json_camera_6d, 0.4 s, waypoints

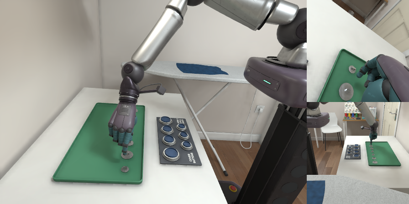R -84 138 568, -8 89 44, -12 43 -90, 34, tips 15 13 125, 15 80 126, 6 44 74, -10 40 66, -21 39 59. Camera 433, 8 -89 -44
{"arm": {"position": [-0.084, 0.138, 0.568], "rotation": [0.990, 0.126, -0.070, -0.118, 0.429, -0.895], "gripper": 0.034, "thumb": [0.015, 0.013, 0.125], "index": [0.015, 0.080, 0.126], "middle": [0.006, 0.044, 0.074], "ring": [-0.010, 0.040, 0.066], "little": [-0.021, 0.039, 0.059]}}

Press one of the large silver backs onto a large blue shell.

{"arm": {"position": [-0.089, 0.165, 0.580], "rotation": [0.989, 0.126, -0.071, -0.119, 0.429, -0.895], "gripper": 0.023, "thumb": [0.015, 0.021, 0.125], "index": [0.015, 0.070, 0.126], "middle": [0.006, 0.044, 0.074], "ring": [-0.010, 0.040, 0.065], "little": [-0.021, 0.039, 0.059]}}
